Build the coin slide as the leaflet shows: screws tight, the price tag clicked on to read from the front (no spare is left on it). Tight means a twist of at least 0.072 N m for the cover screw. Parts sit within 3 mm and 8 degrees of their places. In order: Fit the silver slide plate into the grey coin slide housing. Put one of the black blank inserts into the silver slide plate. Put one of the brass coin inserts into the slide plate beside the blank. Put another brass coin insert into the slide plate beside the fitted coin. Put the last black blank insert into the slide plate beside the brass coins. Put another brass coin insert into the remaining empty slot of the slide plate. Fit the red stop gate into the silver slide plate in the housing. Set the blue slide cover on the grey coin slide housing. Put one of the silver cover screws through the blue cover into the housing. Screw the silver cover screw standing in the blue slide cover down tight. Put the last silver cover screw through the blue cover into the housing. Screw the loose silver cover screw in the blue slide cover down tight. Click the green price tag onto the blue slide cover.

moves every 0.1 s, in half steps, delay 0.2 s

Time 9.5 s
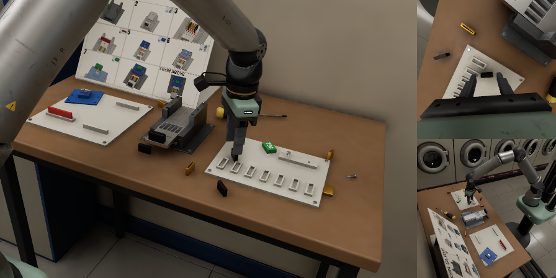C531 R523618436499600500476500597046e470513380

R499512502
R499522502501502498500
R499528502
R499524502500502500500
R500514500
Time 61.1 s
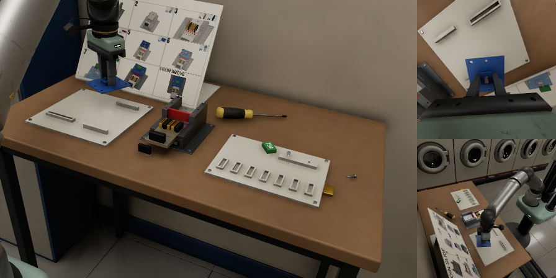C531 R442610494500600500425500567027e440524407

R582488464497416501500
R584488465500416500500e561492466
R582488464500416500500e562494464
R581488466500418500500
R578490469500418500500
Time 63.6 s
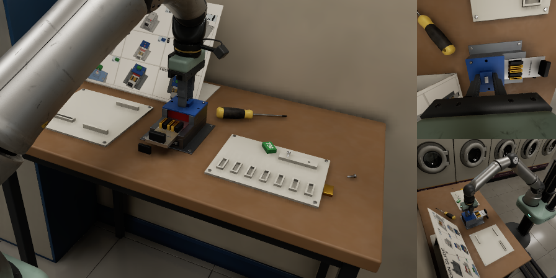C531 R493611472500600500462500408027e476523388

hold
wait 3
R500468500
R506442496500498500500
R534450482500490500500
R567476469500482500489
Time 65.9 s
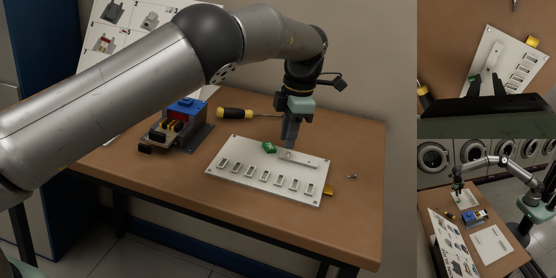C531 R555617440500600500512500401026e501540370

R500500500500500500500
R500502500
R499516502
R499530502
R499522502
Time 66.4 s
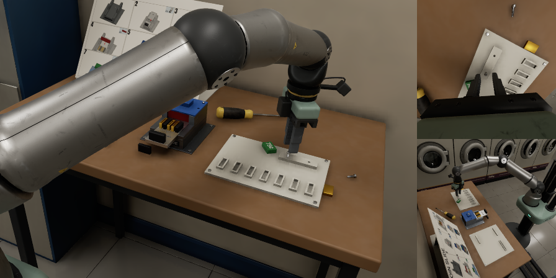C531 R556619440500600500513500401026e502541370

hold
hold
R500500500500500500474
hold
hold
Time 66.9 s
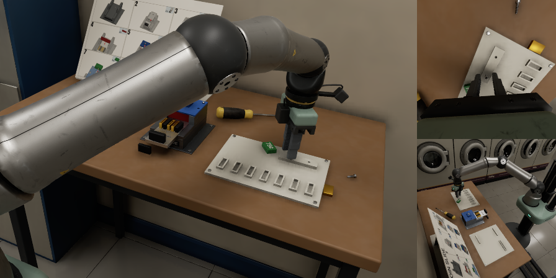C531 R556623440500600500513500401026e502542370

hold
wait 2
R500468500
R495440502500498500500
R467436514500490500500
R440450530500482500500e480464500
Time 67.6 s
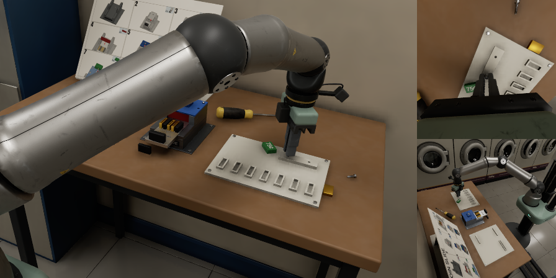C531 R556620440500600500513500401008e502541370

R422464542500478500500
R415476543499478502500
R411482546499478502500
R411484546500480500500
R411484546500480500500
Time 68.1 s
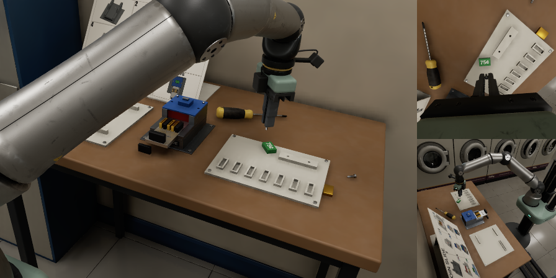C531 R537607449500600500531500405008e494530372

R412486544499478502500
R412490544499478502500
R414494545500476500500
R425508539500480500500
R440520530502486501500e493508521
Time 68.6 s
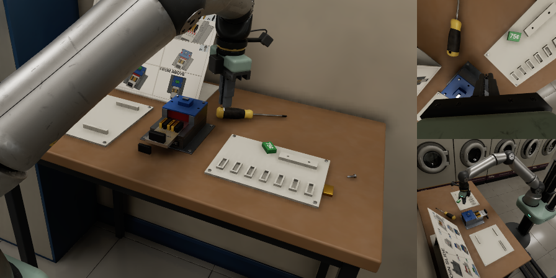C531 R512603462500600499550500413008e486525379

R466518518502492501500
hold
hold
hold
R502502501
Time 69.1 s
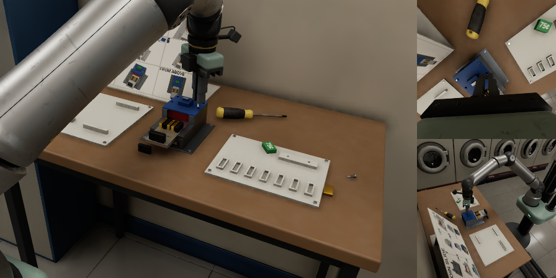C531 R502606468500600500558500419008e485526381

R502506501
R500508500
R500508500
hold
hold
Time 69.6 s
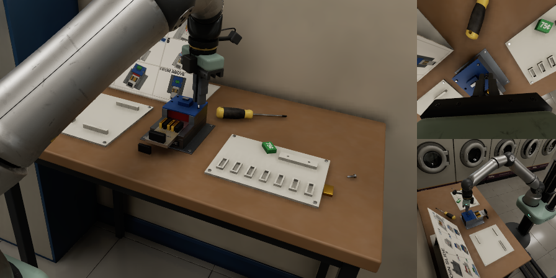C531 R502607468500600500558500419008e485526381

hold
R500504500
R500508500
hold
hold
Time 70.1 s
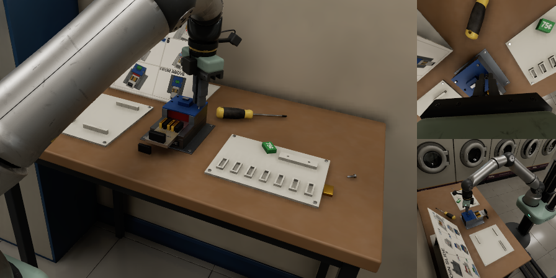C531 R502609468500600500558500419008e485527382

hold
R501502498
R501506498
R500508500
R500508500
hold
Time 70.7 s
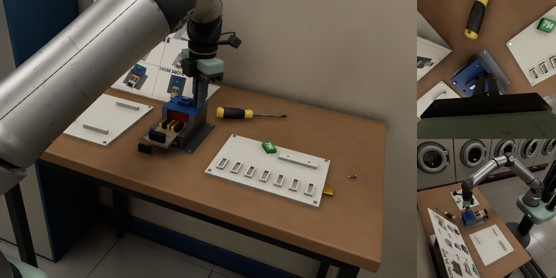C531 R502610468500600500558500419008e485527382

R503502499
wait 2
R503502499500548500500
R503502499500596500500
R501502498498610499500
R501502498498612499500
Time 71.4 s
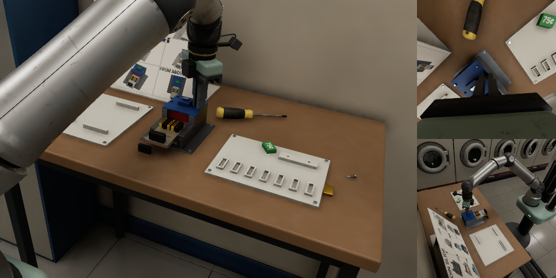C531 R502610468500600500536500407008e483526383

R501502498498612499500
R503502499498612499500
R502502501500612500500e480490511
R502502501500612500500
R502502501498612499500
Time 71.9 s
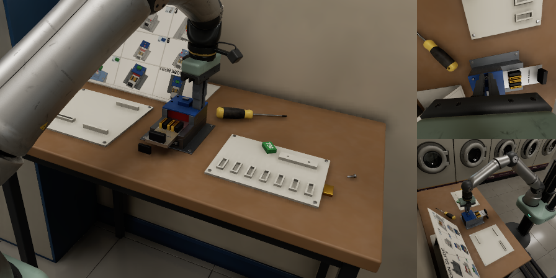C531 R502610468500600500434500425008e476522386

R502500501498612499500
R502500501500612500500
R502500501501612498500
R502500501501610498500
R502500501500610500500
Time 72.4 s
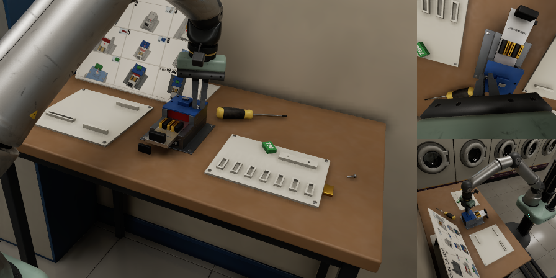C531 R502610468500600500403500523008e468519390

R503500499500612500500
R503500499500612500500e478498510
R501500498498612499500
R501500498498612499500
R501500498501612498500
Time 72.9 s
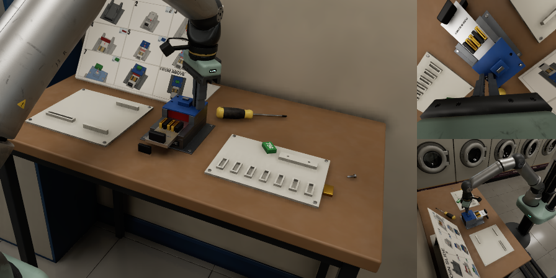C531 R501610468499600500474500597008e462518394

R501500498499612497500
R501500498498610499500
R501500498500610500500
R501498498500612500500
R501498498500612500500e481504513
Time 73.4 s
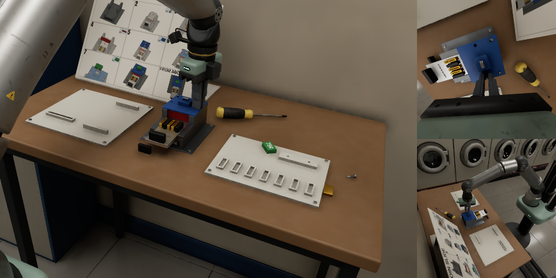C531 R502610468500600500573500568008e454519398

R501498498498612499500
R501498498498604499500
R501498498500564500500
hold
hold
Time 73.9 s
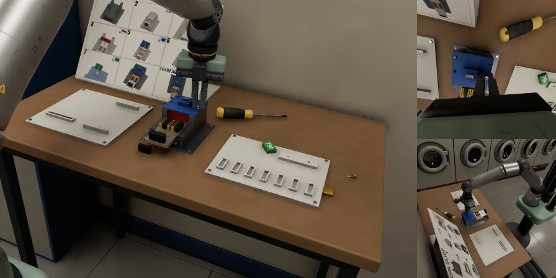C531 R502610468500600500597500474008e449520401

R501498498498500499500
hold
hold
R501498498500498500510
R501498498500498500506
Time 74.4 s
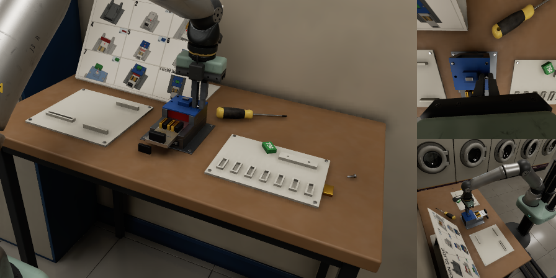C531 R502610468500600500595500470008e449520401

hold
hold
R497500501500490500500
R498500499500450500500
R500500500500406500500
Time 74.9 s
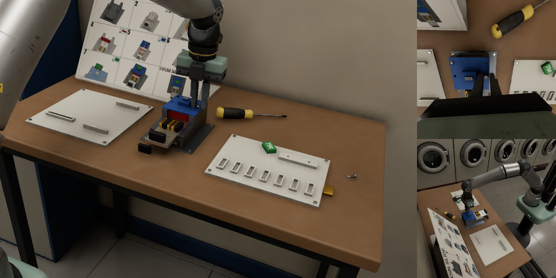C531 R502610467500600500596500472014e449520401

R502500501500388500500
R500500500500384500500
R500500500500384500500
R500500500500386500500
R500500500500386500500
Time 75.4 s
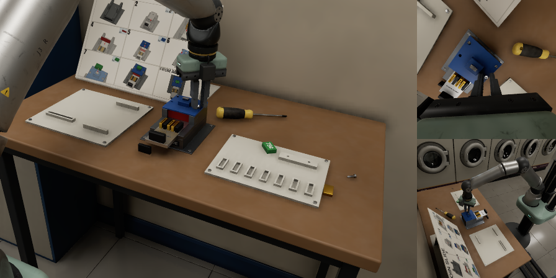C531 R502610467500600500586500551014e454519398

R500500500500384500500e532498482
R500500500500384500500
R500500500500386500500
R497500501500384500500
R500500500500384500500
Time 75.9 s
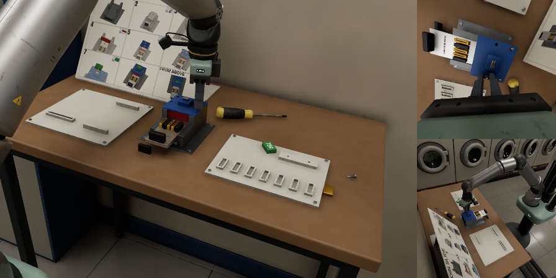C531 R502610467500600500481500598014e463518393

R503500499498386499500
R500500500498384499500
R500502500499384502500
R500502500499384502500
R500500500500384500500
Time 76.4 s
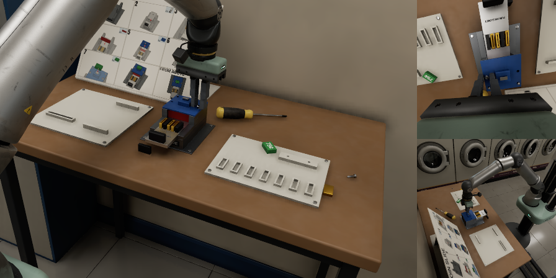C531 R502610468501600500407501536014e468519390

R498498499500386500500e532510483
R501500498500386500500
R502502501500384500500
R499500502500384500500
R500500500500386500500
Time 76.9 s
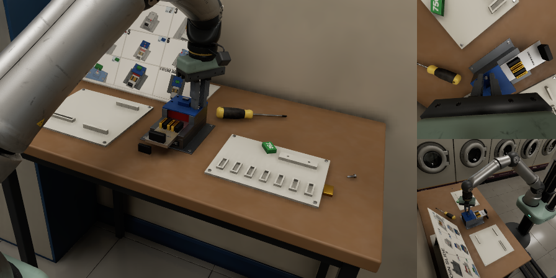C531 R502610467500600500427500432014e476522386

R500500500500386500500
R500500500500384500500
R500502500500384500500
R500500500500394500500e527520488
R500500500500434500500
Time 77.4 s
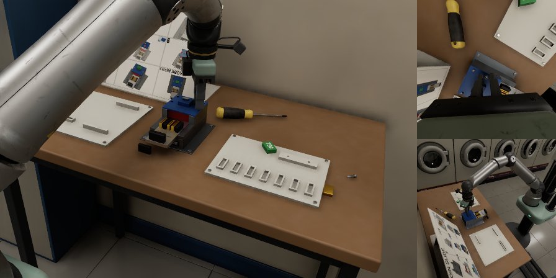C531 R502610467500600500541500409014e484526382

hold
hold
R500500500500500500500
R500500500
R500500500500500500486
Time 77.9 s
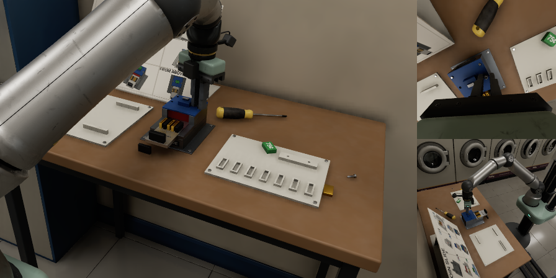C531 R502610467500600500573500432014e487528381

hold
hold
hold
R501500498500508500500
R501500498500550500500
R501500498500594500500
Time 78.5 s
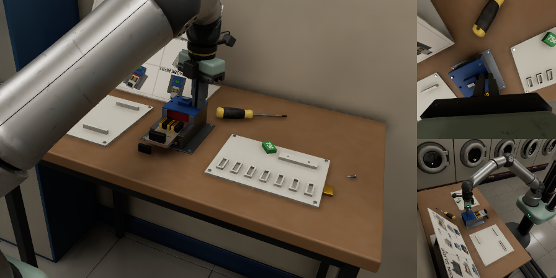C531 R502610468500600500573500432008e487528381

R501500498500614500500
R501500498500618500500
R501500498500616500500
R501500498500616500500
R501500498497618501500
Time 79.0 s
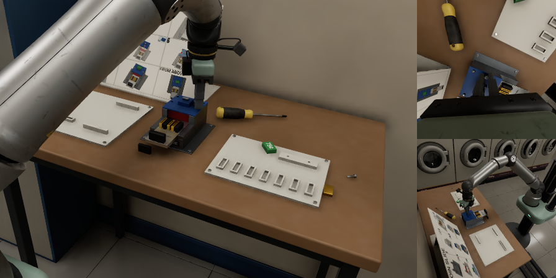C531 R502610468500600500489500401008e480523384

R501500498497618501500e479492512
R501500498500616500500
R501500498500616500500
R501500498498616499500
R501500498498616499500
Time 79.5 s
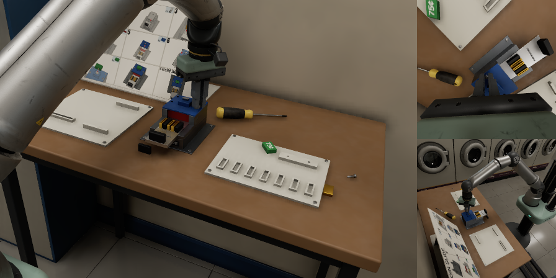C531 R502610468500600500410500457008e474521387

R501500498500616500500
R501500498500616500500
R501500498498616499500
R501500498498616499500
R501500498500616500500
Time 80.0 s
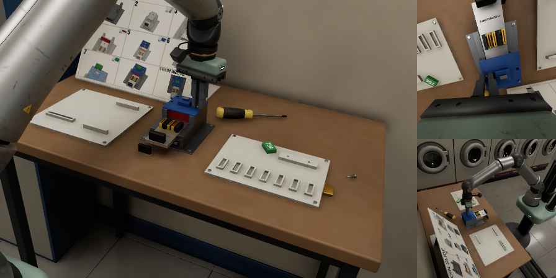C531 R502610468500600500422500563008e466518391

R501500498500616500500e480500511
R501500498500616500500
R501500498500614500500
R501500498500616500500
R501500498500616500500
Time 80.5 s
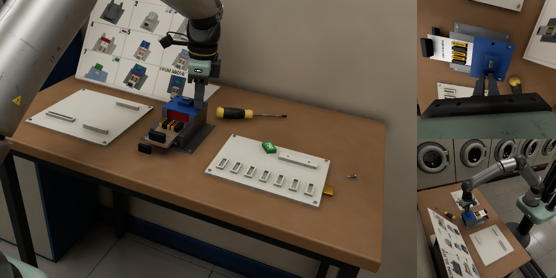C531 R502610468500600500523500597008e459518395

R501500498498614499500
R501500498498614499500
R501500498500616500500
R501500498500608500500
R501500498498566499500
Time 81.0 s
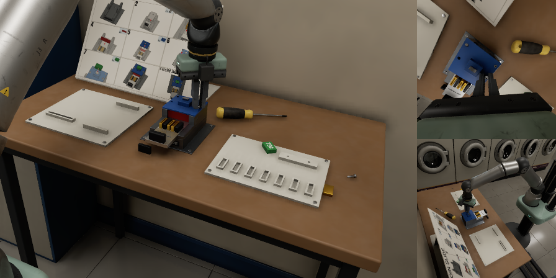C531 R502610468500600500599500511008e450519400

R501500498498522499500
hold
hold
R501500498500498500510
R501500498500498500506
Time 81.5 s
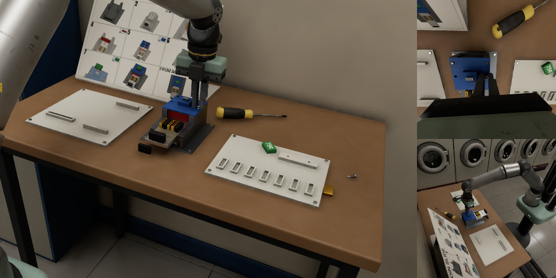C531 R502610468500600500596500470008e448520401

hold
hold
R499500502500474500500
R499500502500426500500
R500498500500394500500
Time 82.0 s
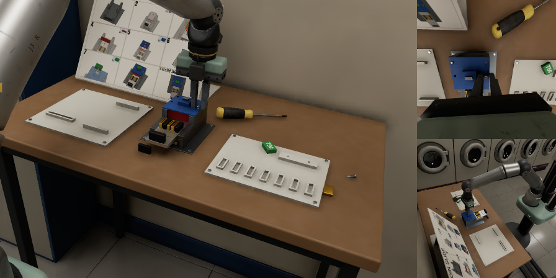C531 R502610467500600500596500471014e448520401

R500498500500386500500e531492481
R500500500500384500500
R501502498500384500500
R500502500500384500500
R500500500500384500500
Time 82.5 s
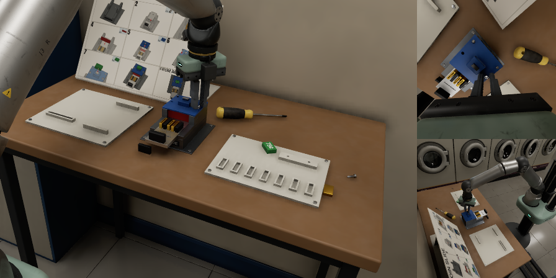C531 R502610467500600500573500568014e456518397

R500498500500384500500
R500498500500384500500
R500500500500386500500
R500502500500386500500
R500500500500384500500
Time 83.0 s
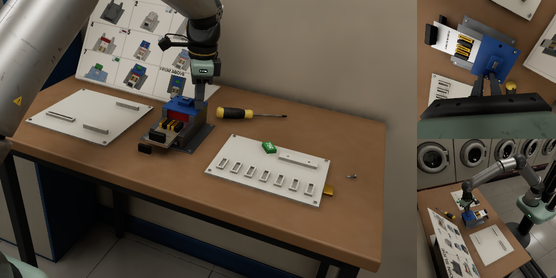C531 R502610467500600500481500598014e462518393

R500500500498384499500e533508484
R500500500498384499500
R500500500499386502500
R500500500499384502500
R500500500500384500500
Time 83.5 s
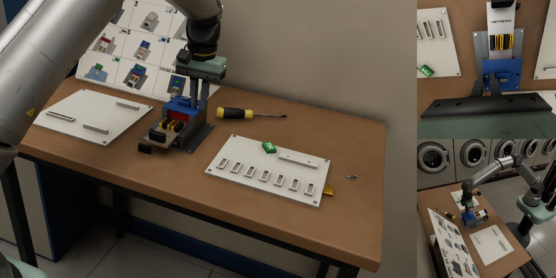C531 R502610467500600500401500514014e471520388

R500502500500386500500
R500502500500386500500
R500500500500384500500
R498500499500384500500
R500502500500386500500
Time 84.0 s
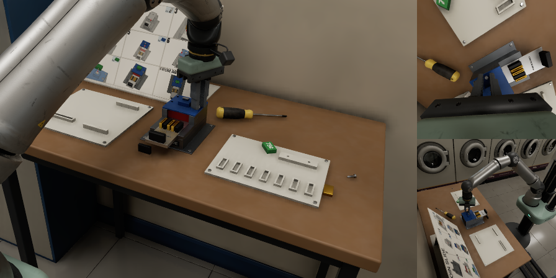C531 R502610468500600500435500424014e477522386

R500500500500384500500
R500498500500384500500e531520485
R500500500500384500500
R502502501500412500500
R500500500500460500500
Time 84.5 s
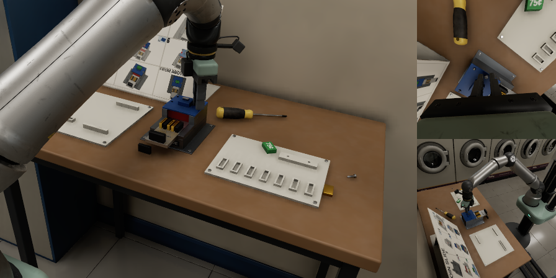C531 R501610467500600500540499409014e484526382

hold
hold
R500502500500500500500
hold
R500500500
R500500500500500500486
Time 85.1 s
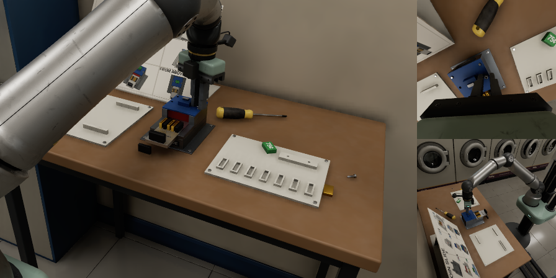C531 R502610467500600500573500432014e487528381

hold
hold
hold
R501500498500528500500
R501500498500574500500
R501500498500606500500
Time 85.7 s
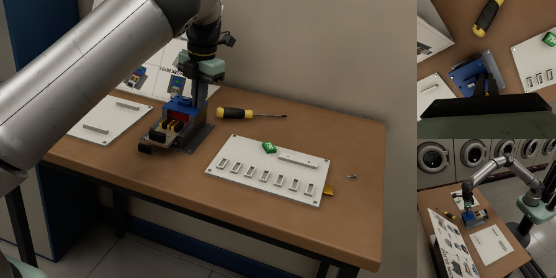C531 R501610468500600500571500430007e486528381

R501500498500616500500
R501500498500616500500
R501500498497616501500
R501500498497618501500e479490512
R501500498498618499500
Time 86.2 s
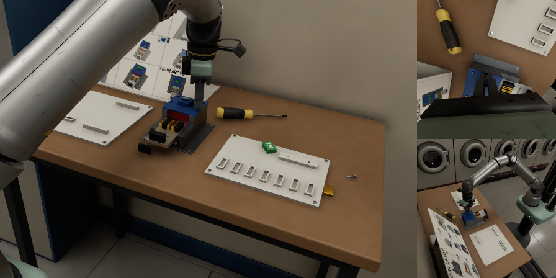C531 R501610468500600501478501402007e479523385

R501500498500616500500
R501500498500616500500
R501500498498616499500
R501500498498616499500
R501500498500616500500
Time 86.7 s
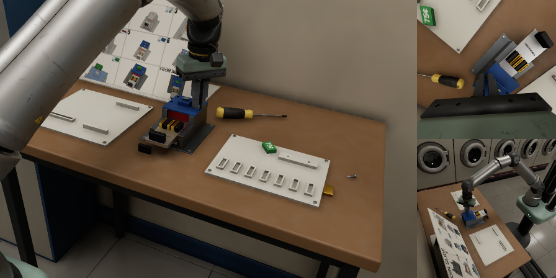C531 R502610468500600501406500467007e473520387

R501502498500616500500
R501502498498616499500
R501502498498616499500
R501502498500616500500e480498511
R501502498500616500500
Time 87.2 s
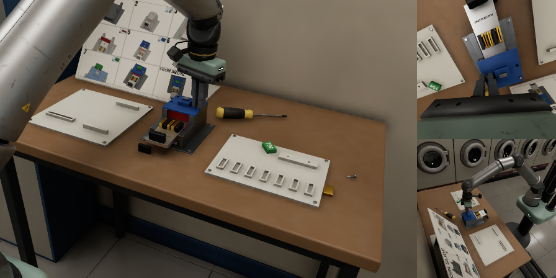C531 R502610468500600500438500578007e464518392

R501502498500616500500
R501502498500614500500
R501502498500614500500
R500502500500616500500
R500502500498616499500
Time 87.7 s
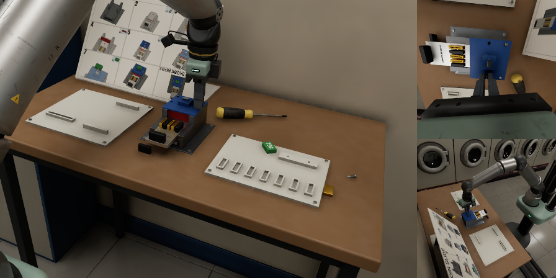C531 R502610468500600500543500590007e457518396

R500502500498616499500
R500502500500616500500
R500502500500616500500
R500502500500588500500
R500502500500540500500
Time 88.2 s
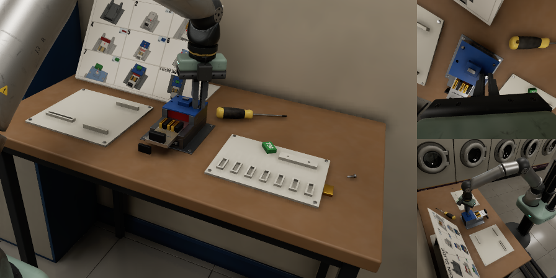C531 R502610468500600500599500511007e451519400

hold
hold
R500502500498500499510
R500502500498500499506
hold
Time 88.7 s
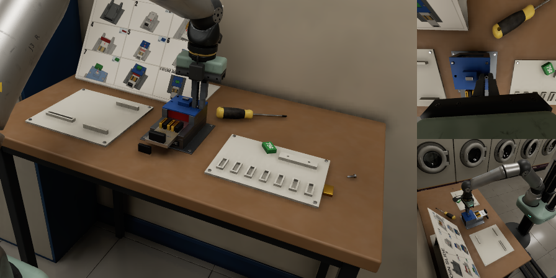C531 R502610468500600500596500471007e448520402

hold
R500500500502492501500
R500500500502450501500
R501498498500406500500e525492483
R500498500500388500500
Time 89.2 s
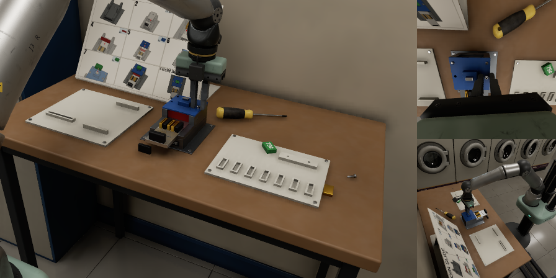C531 R501611467500600500598500478013e449520401

R502500501500384500500
R500500500500384500500
R500500500500384500500
R500500500500384500500
R500500500500386500500
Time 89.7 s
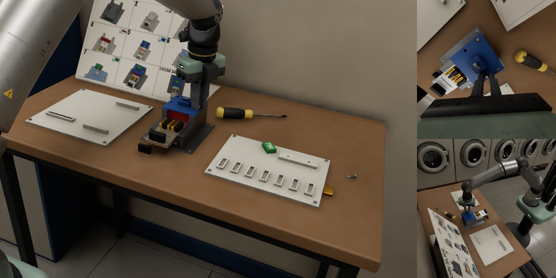C531 R502610467500600500565500576013e457518396

R500500500500386500500
R500500500500384500500
R500500500500384500500e532502482
R500500500499384502500
R500500500499386502500
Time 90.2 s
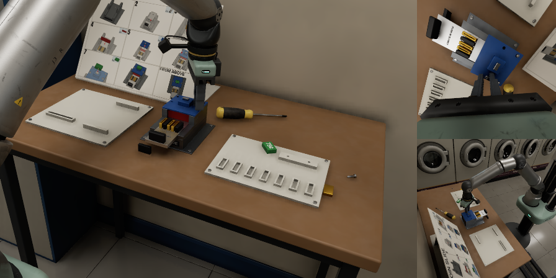C531 R502611467500600500459500591013e464518392

R500500500500386500500
R500500500500384500500
R500502500500384500500
R500502500500384500500
R500500500500384500500
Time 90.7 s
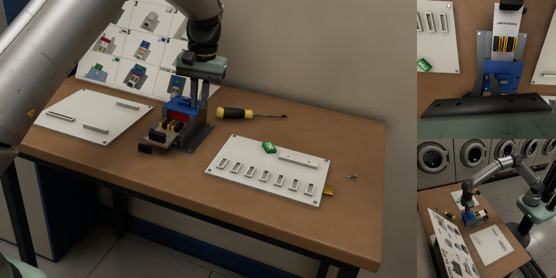C531 R502610467500600500401500514013e470520389

R500500500500386500500
R500500500500386500500e532514483
R500500500500384500500
R500500500500384500500
R498500499500386500500
